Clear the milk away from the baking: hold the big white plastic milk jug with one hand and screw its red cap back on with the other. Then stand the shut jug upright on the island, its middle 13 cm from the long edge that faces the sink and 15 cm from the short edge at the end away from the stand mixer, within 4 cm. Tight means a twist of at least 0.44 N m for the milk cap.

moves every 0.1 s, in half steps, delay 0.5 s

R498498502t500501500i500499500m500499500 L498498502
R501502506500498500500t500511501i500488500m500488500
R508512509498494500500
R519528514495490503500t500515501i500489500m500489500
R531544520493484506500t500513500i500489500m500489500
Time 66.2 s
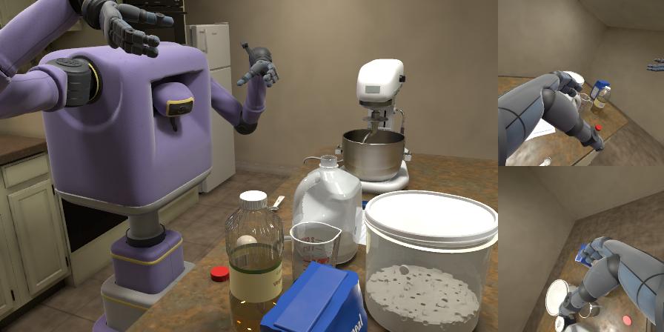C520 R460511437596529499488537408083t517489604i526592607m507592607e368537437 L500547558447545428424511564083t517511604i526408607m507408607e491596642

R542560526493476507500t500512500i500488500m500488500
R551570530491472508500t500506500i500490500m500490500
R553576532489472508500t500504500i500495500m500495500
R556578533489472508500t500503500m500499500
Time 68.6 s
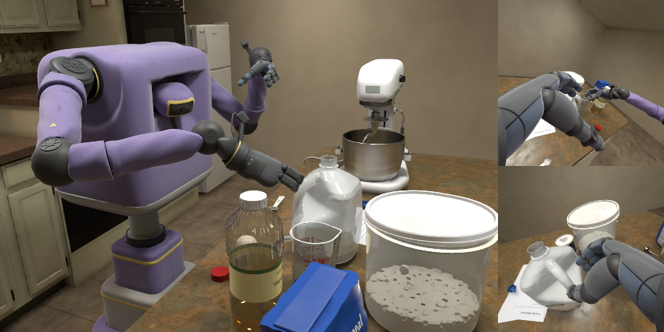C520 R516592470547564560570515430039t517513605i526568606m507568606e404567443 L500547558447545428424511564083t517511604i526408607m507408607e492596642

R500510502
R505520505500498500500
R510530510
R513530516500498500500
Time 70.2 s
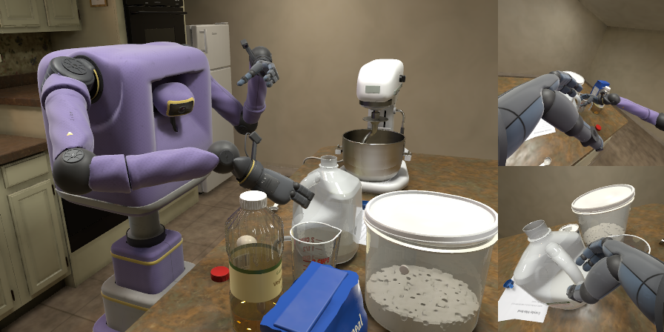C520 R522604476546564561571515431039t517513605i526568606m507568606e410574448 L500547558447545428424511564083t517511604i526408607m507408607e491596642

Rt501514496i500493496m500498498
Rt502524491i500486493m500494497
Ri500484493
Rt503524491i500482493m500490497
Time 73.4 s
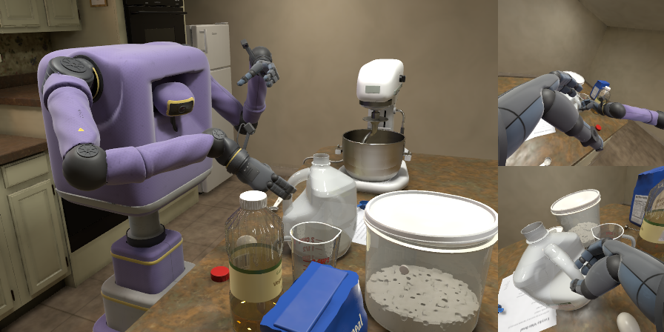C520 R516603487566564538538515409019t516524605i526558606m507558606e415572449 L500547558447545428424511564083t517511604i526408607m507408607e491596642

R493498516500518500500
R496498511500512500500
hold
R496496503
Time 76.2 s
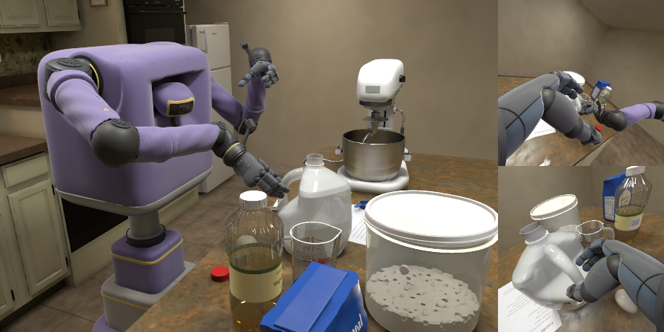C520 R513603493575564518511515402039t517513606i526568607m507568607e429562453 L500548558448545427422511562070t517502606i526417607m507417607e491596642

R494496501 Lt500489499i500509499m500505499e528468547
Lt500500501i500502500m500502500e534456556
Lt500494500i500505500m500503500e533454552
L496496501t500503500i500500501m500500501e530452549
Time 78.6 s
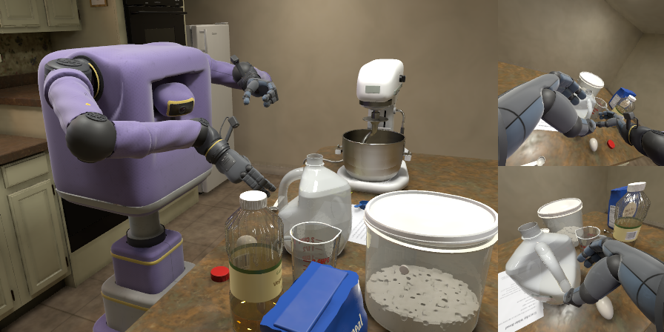C520 R502600490566571525528507404062t516502606i526579607m507579607e420557446 L502560545473543414405503532040t517488605i526432606m507432606e507563661

R473514469486470511500 L500534459501468506500e484534420
R473514469486470511500 L500534459501468506500e480532420
R471516467484470511500 L500536461502470508500
R471516467484470511500 L500534461502470508500
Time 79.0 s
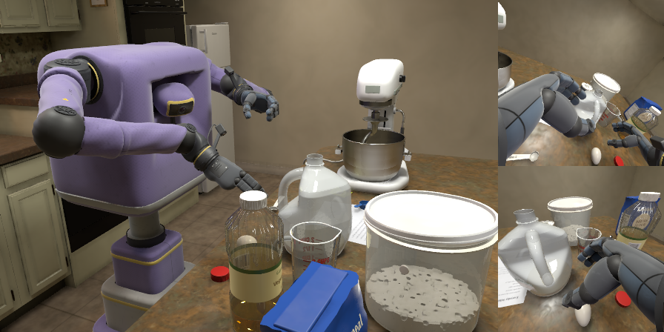C520 R495603483553579530548501413065t517500606i526580607m507580607e409552440 L503568535492543410400498508040t517488605i526432606m507432606e507576644

R471516467484470511500 L500532461501468506500
R470516465484470511500 L500534461501468506500
R471516467486470511500 L500534461501470506500e465510430
R471518467484470511500 L500534461502470508500e466506432
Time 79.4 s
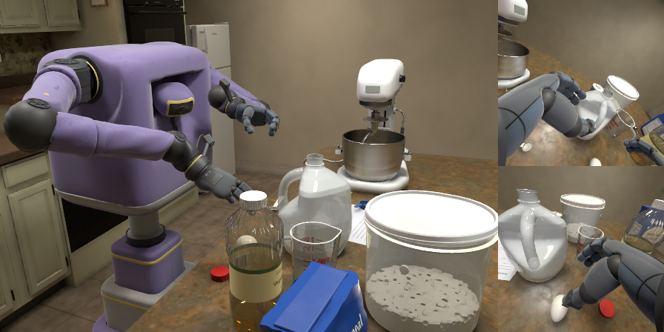C520 R489608475539587532568496427065t517500606i526580607m507580607e399548437 L504577526512544411401494484040t517488605i526432606m507432606e503584626

R469518468484468511500 L500534461502468508500e464502432
R471516469484470511500 L500534461501470506500e468492433
R474514473486474509500e486496501 L499528465501474506500e477480439
R479512478489478508500e486504501 L501524473501478504500e484476450
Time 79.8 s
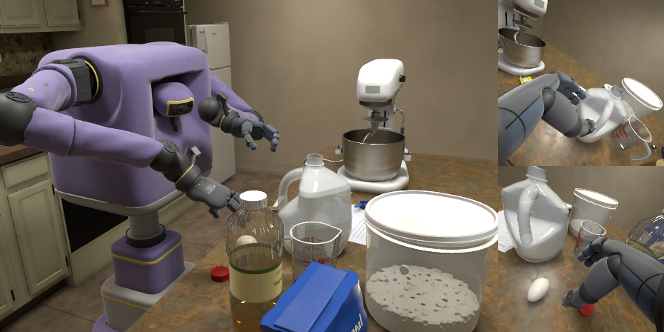C520 R482612467524593528583495445065t517500606i526580607m507580607e391544436 L505585517530546416408489461040t517488605i526432606m507432606e496590610

R483508485491484506500 L500516482501484504500e490480463
R491502494495490503500 L498508490500490502500e495486476
R496500499
R498498502498498500500 L500498502
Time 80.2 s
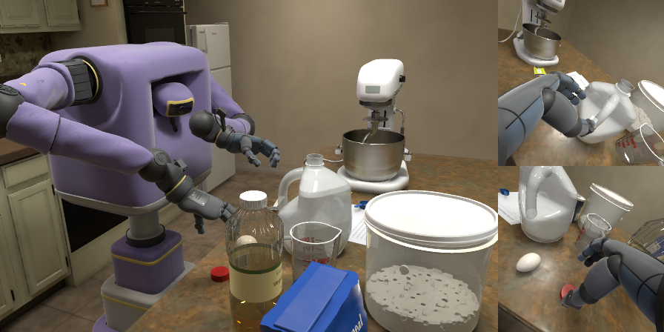C520 R476616459510597521594498466065t517500606i526580607m507580607e386541435 L506593508546549426420486441040t517488605i526432606m507432606e489590595

hold
hold
R498496502
hold
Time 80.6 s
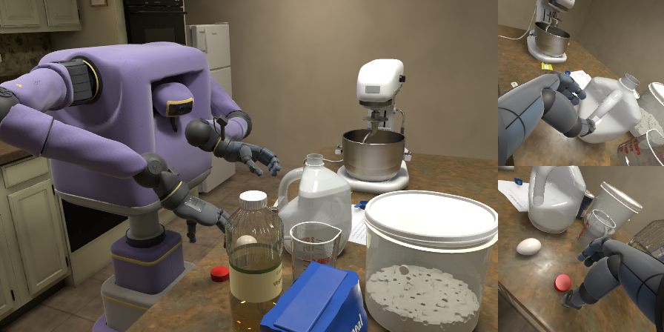C520 R473619456505598518597500476065t517500606i526580607m507580607e384541435 L507596504553550432428485433040t517488605i526432606m507432606e486586586

L497496505
L497494507
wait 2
R500498502i500499500m500499500 L500498502
R501506504498500500500t500502500i500498500 L504500499
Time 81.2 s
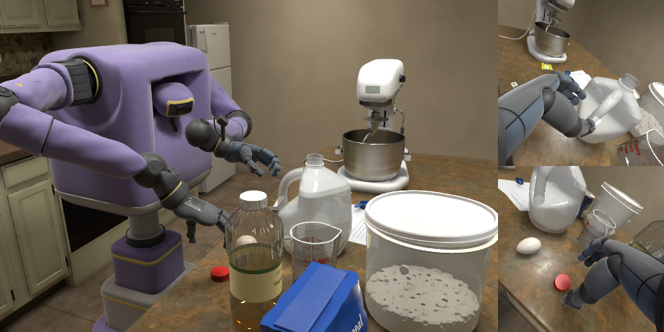C520 R473619456504598517597500476065t517500606i526580607m507580607e384541435 L507596504553550431428485433040t517488605i526432606m507432606e486585586

R504516507494500501500t500507501i500494500m500497500 L509504496
R508532509489500504500t500502500i500498500m500499500 L517508492e507488496
R512544508485500505500t500508501i500494500m500497500 L522512487500502500500e515478493
R514552509484500503500t500498499i500501500m500501500 L522512485e509482492
R512552510484500503500t500500499i500499500m500499500 L518512486
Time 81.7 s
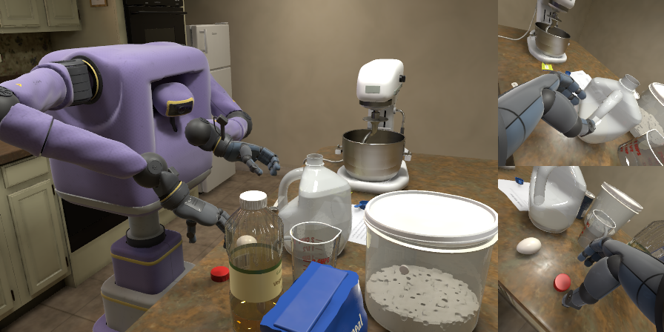C520 R473619456504598517597500476065t517500606i526580607m507580607e384541435 L507596504553550432428485433040t517488605i526432606m507432606e486585586

R507544507488500502500t500499500i500498500m500499500 L512510487
R503536505492500502500t500498500i500500499m500500499 L510508488
R503530504t500499500i500501500m500501500 L510508488
R501524504i500501500m500501500 L510508488
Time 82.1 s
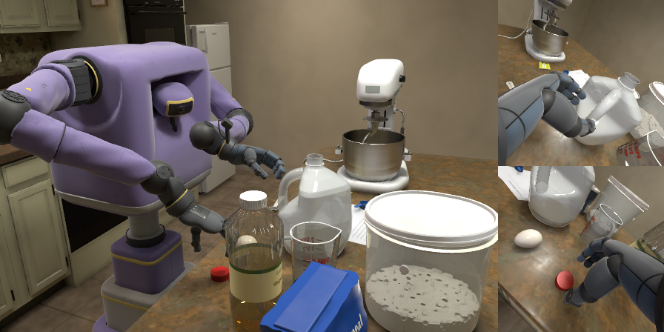C520 R474626456502600509597501476058t517504606i526577607m507577607e389544435 L511598502553550431427485433040t517488605i526432606m507432606e488583586

R498516502 L506504491
R498510502 L503500495
Rt500501500
L500500502
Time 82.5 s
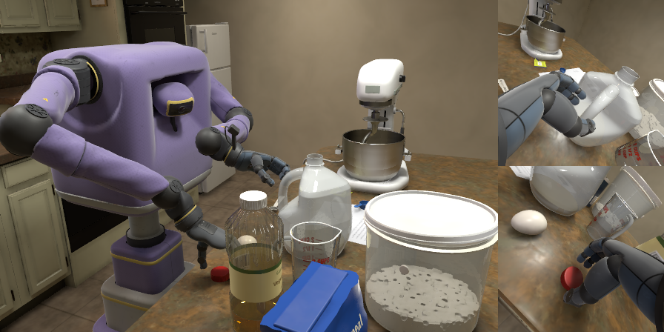C520 R476636457500600501597500476057t517504606i526576607m507576607e396550437 L514601498552550431427485433040t517488605i526432606m507432606e487582584

R496506503
Rt500512500i500488500m500488500 Lt500488500i500512500m500512500
hold
Ri500488500m500488500 Lt500492500i500509500m500509500
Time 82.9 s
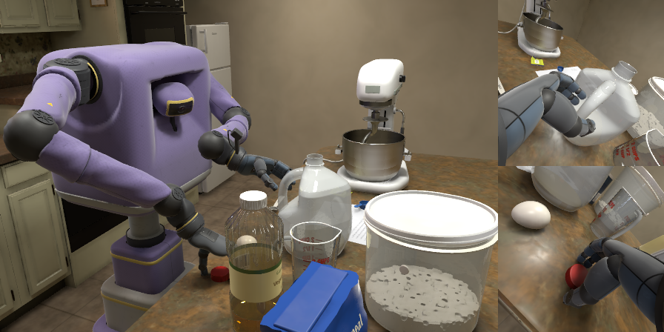C520 R477640457500600500597500476059t516502606i526577606m507577606e398553437 L516603495552550431427485433040t517488605i526432606m507432606e485581582

Rt501511500i500493500m500493500 Lt501494499i500504499m500501500
Rt501511500i500495500m500495500 Lt501484495i500509496m500504498
Rt501511500i500495500m500495500 Lt503474491i500516493m500508497
Rt500511500 Lt502475491i500517493m500508497
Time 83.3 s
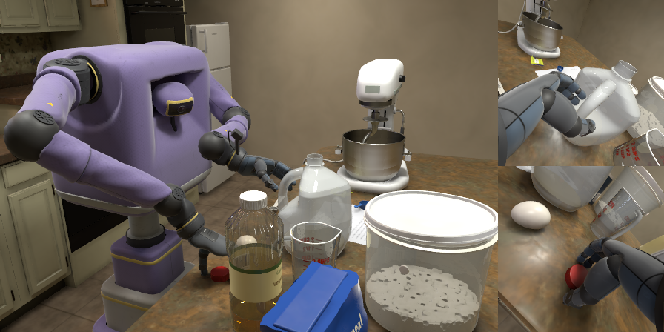C520 R477640457500600500597500476058t516502606i526576607m507576607e398553437 L516603495552550431427485433037t517486605i526433607m507433607e485581582

Rt501510499i500493498m500497499 Lt503474490i500519492m500511496
Rt501520497i500487496m500493498 Lt502475491
Rt502529493i500481493m500490497 Lt502476492i500518493m500510497
Lt502477492i500517493m500509497
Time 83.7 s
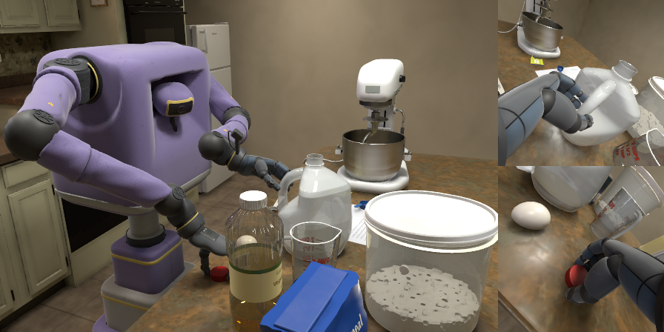C520 R477640457500600500597500477039t516509606i526564607m507564607e398552437 L516603495552550431427484433022t517478605i526441607m507441607e485581582

Rt503531492i500480493m500489497 Lt502479493i500516494
Lt502480494i500514495m500508498
Ri500481493 Lt502481494
Rt502529493i500482494 Lt502482494i500513495m500507498
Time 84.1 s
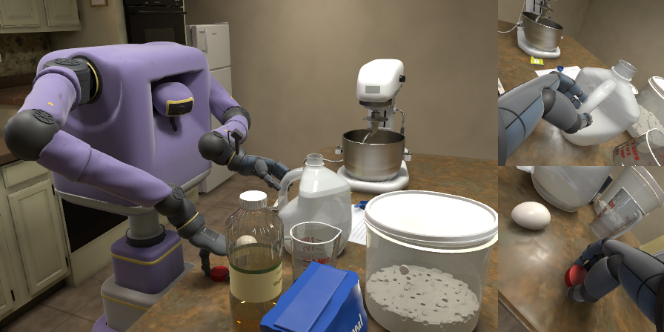C520 R477640457500600500597500477036t516511606i526562606m507562606e398552437 L516603495552550431427484433020t517477605i526441606m507441606e485581581

R496502503t502527494i500484495m500491498 Lt502483495
R496494503t502525495i500485495m500492498
R498476502t502523495i500486495
R503454504t502522496i500486495m500492498
R510434508500498498500t501521496
R519420514500494500500e503456495
R529412521500490500500e516452499 Lt501482495
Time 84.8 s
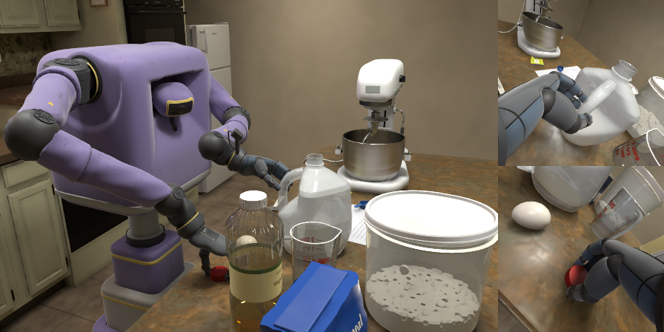C520 R477640457500600500597501477034t516511606i526561606m507561606e398552437 L516603495552550431427484433020t517477605i526441606m507441606e485581582

R540408526500488500500e525450501
R547406529500488500500t501522496i500485495e534452505
R549406529498486500500e534452507
R549404529500486500500t501523496m500491498e535450511 Le500498498
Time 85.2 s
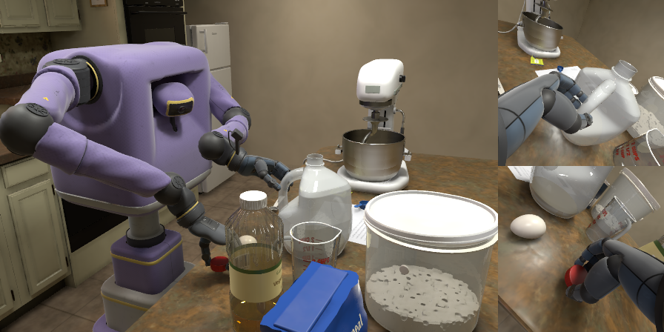C520 R478632458500600500597500477034t517511606i526561607m507561607e396548436 L516603495552550431427484433021t517478605i526442606m507442606e485581582

R547406529500486500500
R549404529500486500500
R549404529500486500500
R549412531500486500500
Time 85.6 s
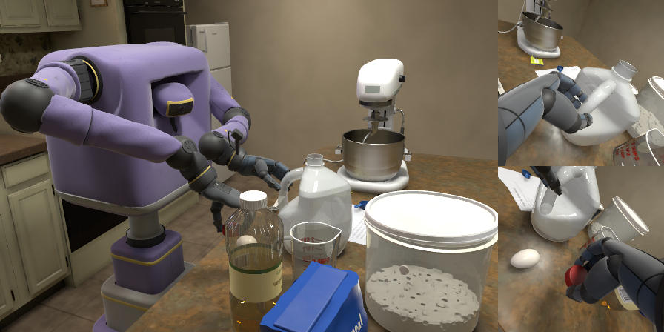C520 R486612463500600501599500485034t517511606i526561607m507561607e400537437 L516603495552550431427484433021t517478605i526442606m507442606e485582582

R553422532500486500500
R558440535500488500500
R565462538500488500500
R569482539500488500500
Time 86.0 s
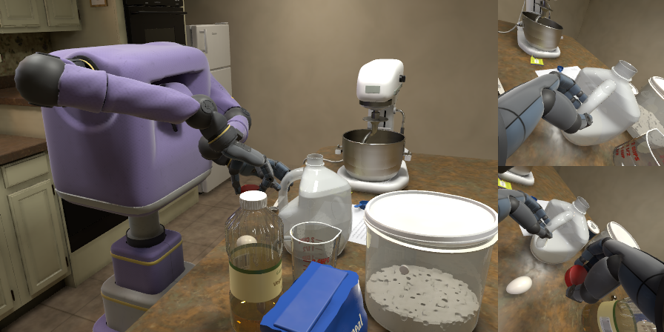C520 R497592468500600500600500496034t517511606i526561607m507561607e408527439 L516603495552550431427484433020t517477605i526442606m507441606e486581582

R572494540500488498500
R568498541500490498500e568508545
R561500537498492498500
R547500529498494498500
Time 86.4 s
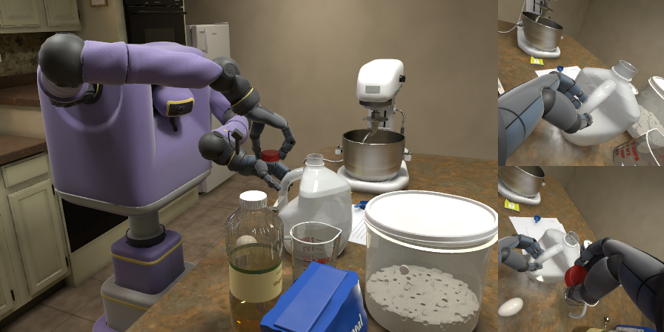C520 R510575475500600501600500506034t517511606i526561607m507561607e418520445 L516603495552550431427484433020t517477605i526442606m507441606e485581582

R531500520500496500500
R515498511
R503498505
R498496502500500498500
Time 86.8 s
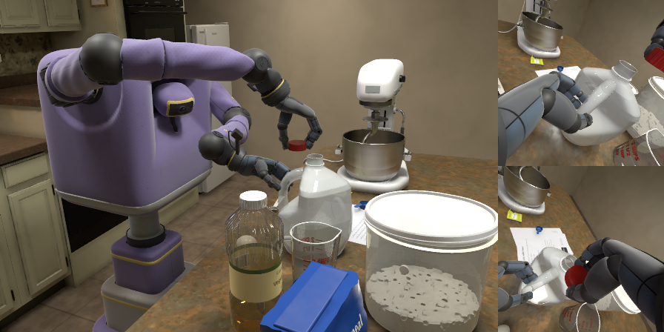C520 R525573483500600501599500515034t517511606i526561607m507561607e432521454 L516603495552550431427484433020t517478605i526442606m507442606e485581582

hold
hold
R500502502
R502506502
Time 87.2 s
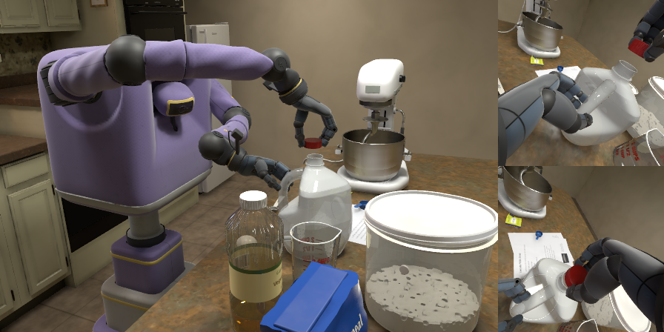C520 R533574487499600500598501519034t517511606i526561607m507561607e440523459 L516603495552550431427484433021t517478605i526442606m507442606e485581582

R505512503
R505514503
R502516502
R500514502
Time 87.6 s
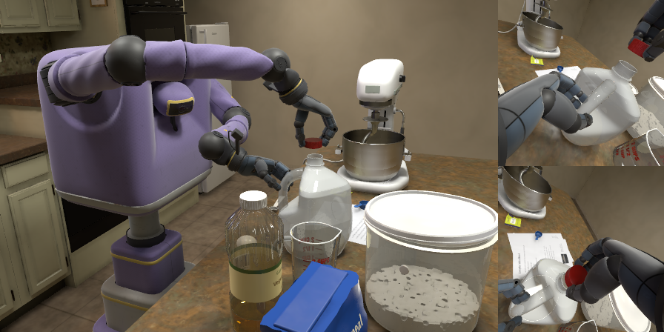C520 R533574487500600500598500519034t517511606i526561607m507561607e440523459 L516603495552550431427484433020t517478605i526442606m507442606e485581582

R499512504
R497512505t500522496
R497514505
R498514502
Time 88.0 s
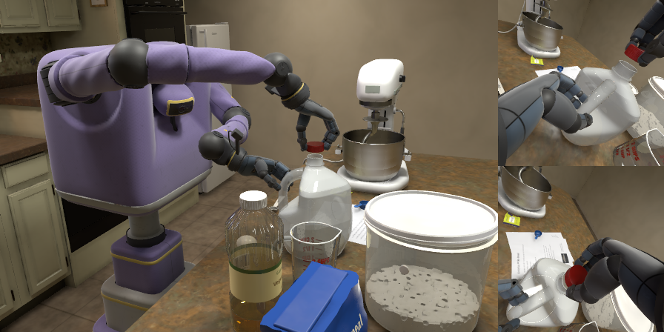C520 R534576487500600500598500519034t517511606i526561607m507561607e441524460 L516603495552550431427484433020t517478605i526442606m507442606e485581582

R498518502
R496520503t501523496
Rt501525495i500484494m500491497
R496518503498504502500t502526495
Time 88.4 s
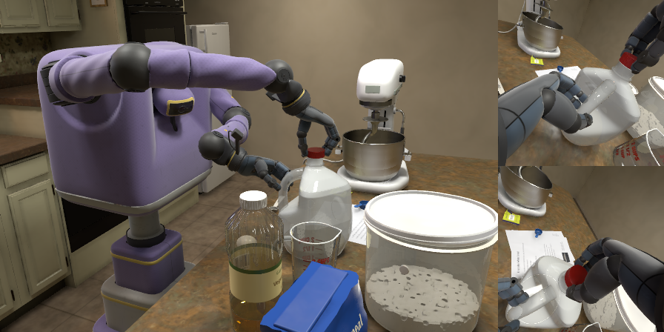C520 R535580487500600500598500519034t517511606i526561607m507561607e441526460 L516603495552550431427484433020t517478605i526442606m507442606e485581582

R496518503500524502500t502526494i500483494
R496518503500548502500t502527494
R496518503500560502500m500490497e509484516
R495518503500570500500t506527494e515508515
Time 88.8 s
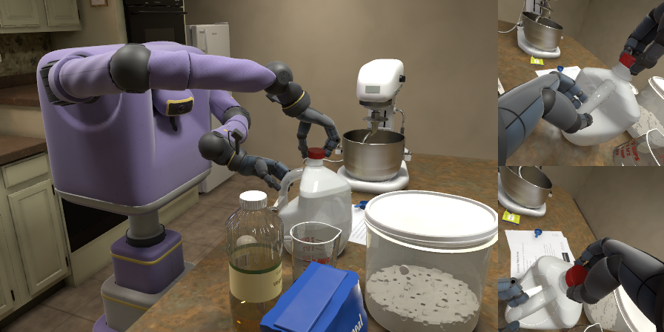C520 R535580487501600500598499518034t516511606i526561607m507561607e441527460 L516603495552550431427484433020t517477605i526441606m507441606e485581582

R496516503500580500500t507526495e524532520
R497516505500590502500e537524539
R497514505500598502500t509525495e547512560
R497514505500602500500
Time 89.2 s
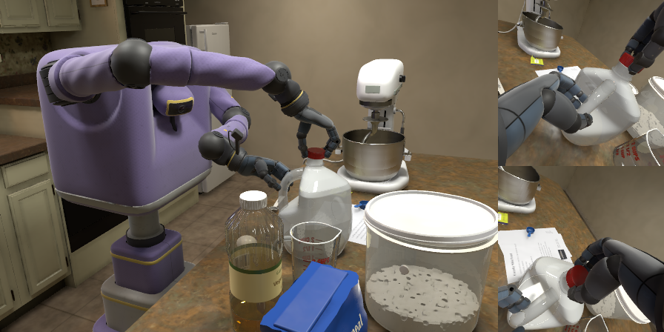C520 R535581487500600500600500500034t513511605i526561606m507561606e442523462 L516603495552550431427484433020t517477605i526441606m507441606e485581582

R499512506500604498500
R499504506498592498500t505523496i500485495m500492498
R499498506498570500500i500486495
R499498504500552500500i500487496m500493498e527538564
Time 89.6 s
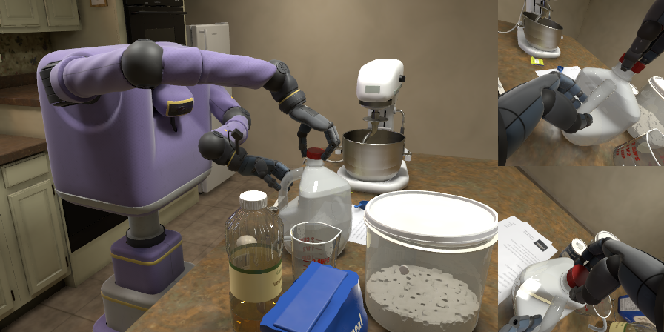C520 R535581487500600501584501445033t511512605i526561607m507561607e447525467 L516603495552550431427484433020t517477605i526441606m507441606e485581582

R499498504502546498500t505523496
R498500502502544500500t505522496
R499500504500530500500i500488496
hold
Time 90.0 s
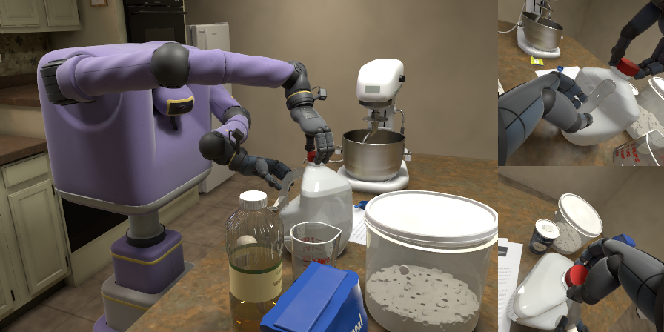C520 R535583487500600500526500403033t516511605i526560606m507560606e457528483 L516603495553550431427484433020t517477605i526441606m507441606e485581582

hold
hold
Rt504520497i500489496m500494498
Rt502508500i500495499m500497500
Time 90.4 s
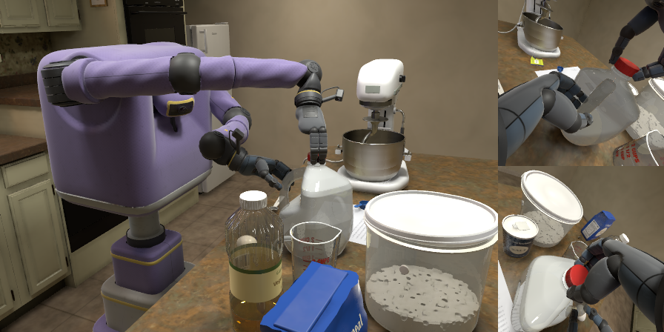C520 R535583487500600500489500401034t516511606i526560606m507560606e462534497 L517603495553550431427485433020t517477605i526441607m507441607e486581581

Rt500499500i500501500m500501500
Rt500497500i500503500m500503500
Rt501496500i500505500m500505500
R497498505502500500500t501493500i500511500m500512500
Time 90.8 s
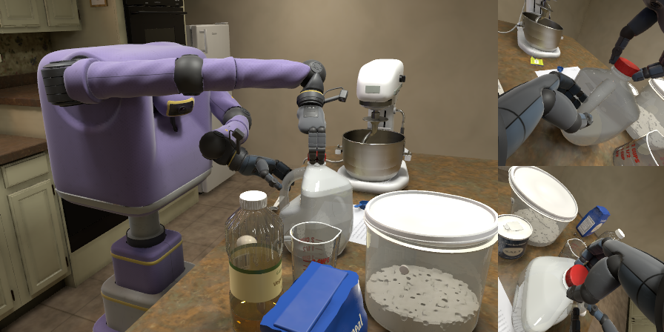C520 R535583487500600499484499401034t516511605i526560606m507560606e462535500 L517603495553550431427485433020t517477605i526441607m507441607e486581581

Rt501497500i500509500m500512500
Rt501500500m500509500
Rt501503500m500503500
R496498501500484500500m500499500
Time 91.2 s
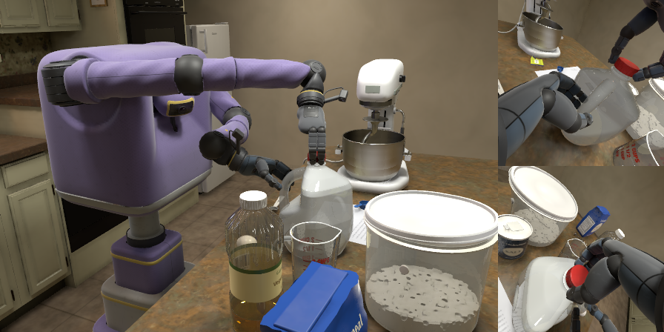C520 R535583487500600499484499401038t515509606i526562606m507562606e462535500 L516603496553550431427484433020t517477605i526441607m507441607e486581581

R496498501500466500500m500499500e486498440
R496496499500458498500
R496496501500456498500
R496496501500450500500
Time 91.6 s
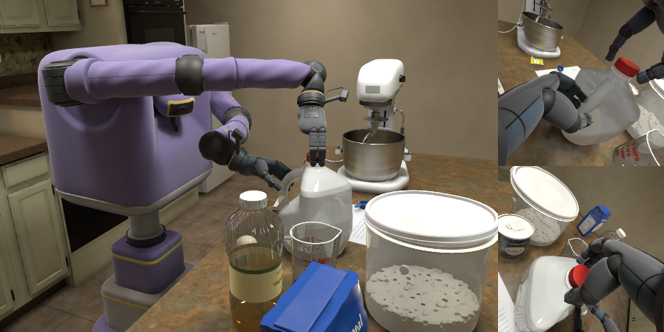C520 R535583487500600500484500401053t516505606i526573607m507573607e462535501 L516603496552550431427484433020t517477605i526441606m507441606e485581581

R496496501500430500500e469504427
R496496501500408500500
R496498501500398500500
R498496502500400500500
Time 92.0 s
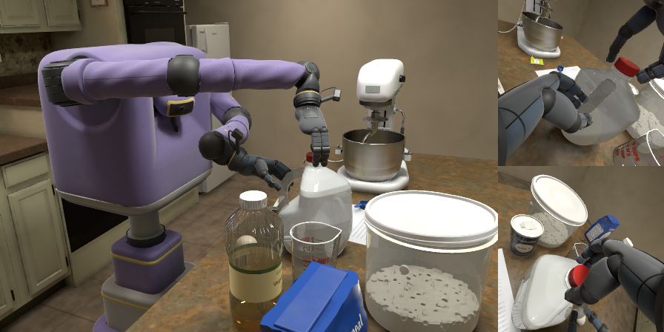C520 R535583487500600500505500400050t517507606i526573607m507573607e460534490 L516603495552550431427484433020t517477605i526441606m507441606e485581582

R498496502500406500500
R498496502502414498500
R498496502502422498500
R498498502500428500500
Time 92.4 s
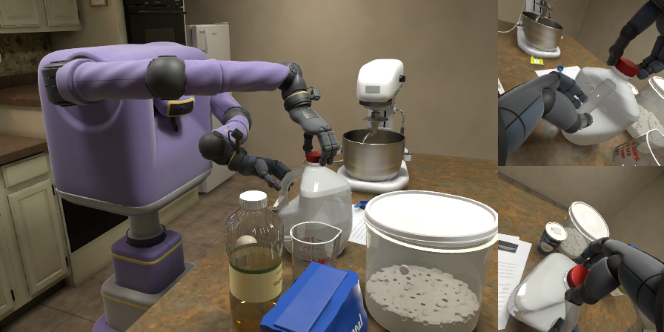C520 R535583487500600500555500417050t517507606i526573607m507573607e452533473 L516603495552550431427484433020t517477605i526441606m507441606e485581581

R498498500498432500500
R498496500498448500500
R498492502500476500500e505500505
hold
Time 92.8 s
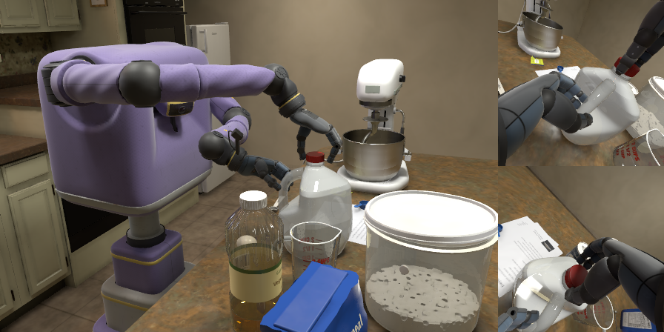C520 R535583487500600500596500474050t517507606i526573607m507573607e443534461 L516603495552550431427484433020t517477605i526441606m507441606e485581582

R496494503
hold
Rt500512500i500488500m500488500 Lt500483495
hold
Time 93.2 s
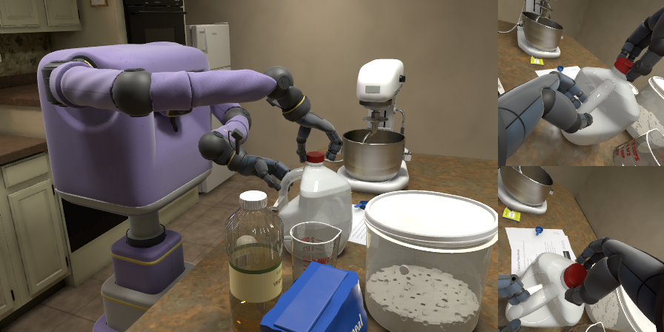C520 R535583487500600500598500522050t517507606i526573607m507573607e441538459 L516603495552550431427484433020t517477605i526441606m507441606e485581582

Rt500511500i500488500m500488500
Rt500501500i500501500m500502500
Rt501512498i500495498m500499499
Rt502523494i500488495m500495497
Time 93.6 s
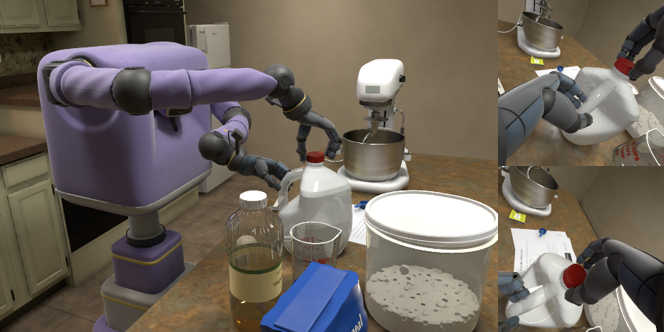C520 R535582487500600500597500524050t517507606i526573607m507573607e441537459 L516603495552550431427484433020t517477605i526441606m507441606e485581582

Rt502528493i500484494m500492498
Rm500493498
R501498504t503529491i500480493m500489497
R501502504
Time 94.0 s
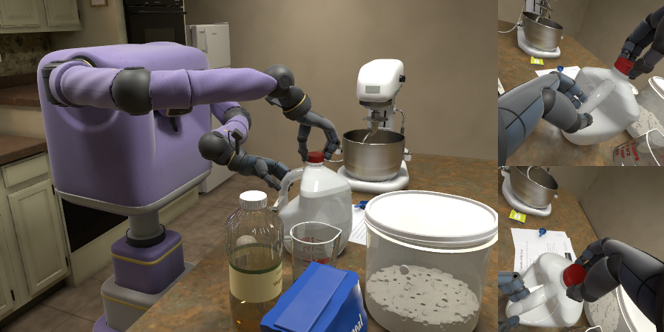C520 R535582487500600500597500524036t516512606i526564607m507564607e441537459 L516603495552550431427484433020t517477605i526441606m507441606e485581582

R499504504500514498500t505529492
R499506504500540500500e505498503
R498504502500558502500e507510507
R500504502500570500500
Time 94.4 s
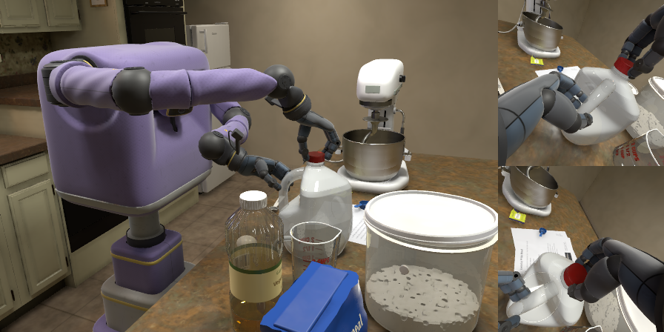C520 R534582487499600500597500524034t515515605i526564606m507564606e441537459 L516603495553550431427484433020t517477605i526441606m507441606e485581581

R500504502500578500500
R501504504500582500500t508530491i500483494m500491498
R501504504500584500500
R501504504498568500500
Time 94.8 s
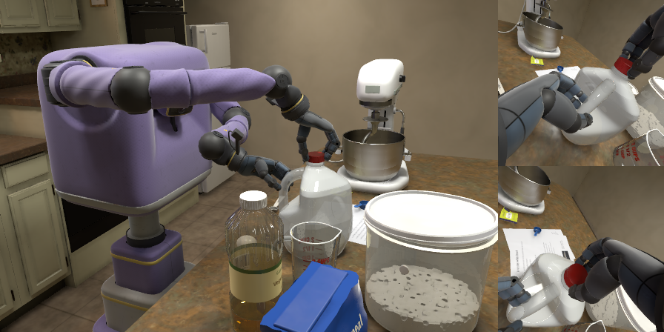C520 R534582487500600501599500511033t514514605i526562606m507562606e441536458 L516603495553550431427484433020t517477605i526441606m507441606e485581581

R501504504498548500500
R500504502500536500500
R500504502500532500500t510530492
R500504502500530500500
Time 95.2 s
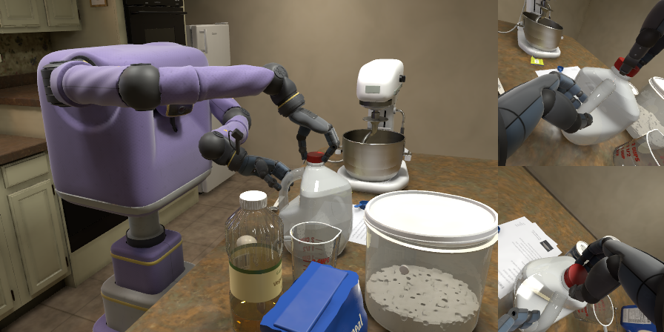C520 R534582487500600501590500456033t513514605i526562606m507562606e445535463 L516603495553550431427484433020t517477605i526441606m507441606e486581581

R501504504500530500500
R501504504500528500500
R500504502500528500500
R500504502500528500500
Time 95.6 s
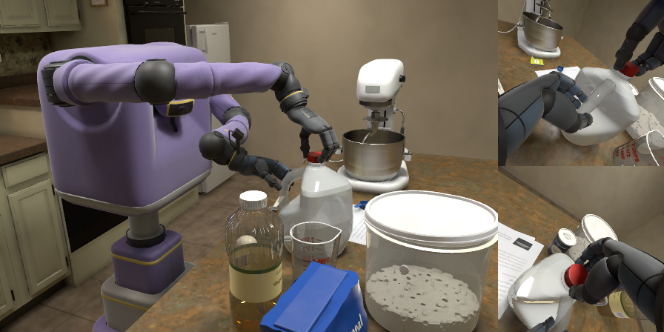C520 R534582487500600500568500426033t513514605i526562606m507562606e450534470 L516603496553550431427484433020t517477605i526441606m507441606e486581581

R501504504498526500500t510531491
R500504502498524500500
R500506502500524500500
R500506502500524500500
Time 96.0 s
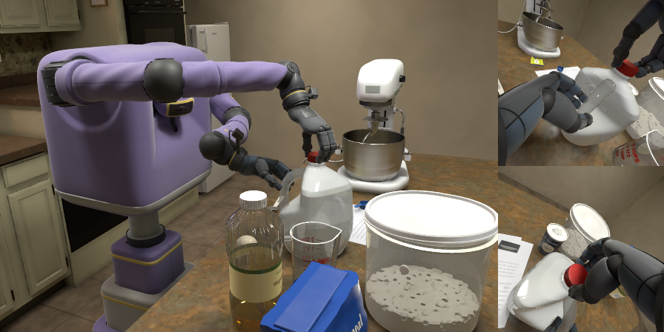C520 R534582487500600500547500412033t514514605i526562606m507562606e453534475 L516603495553550431427484433020t517477605i526441606m507441606e486581581

R500504502500524500500t511531491
R502504502500522500500
R502506502500520500500
R500506502500520500500
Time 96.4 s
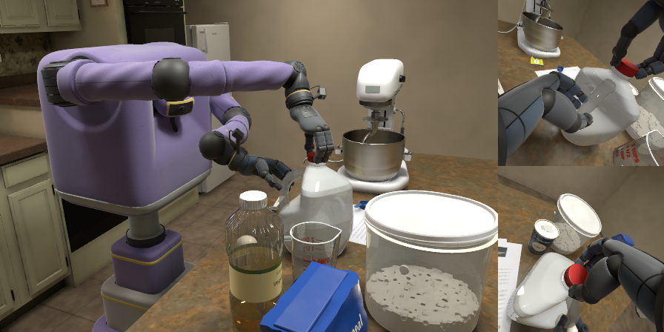C520 R534582487500600500530500405033t514514605i526562606m507562606e456535480 L517603496553550431427484433020t517477605i526441606m507441606e486581581

R500506502500520500500
R502506502500518500500
R502506502500518500500
R500506502500516500500 Lt498484495i500513495
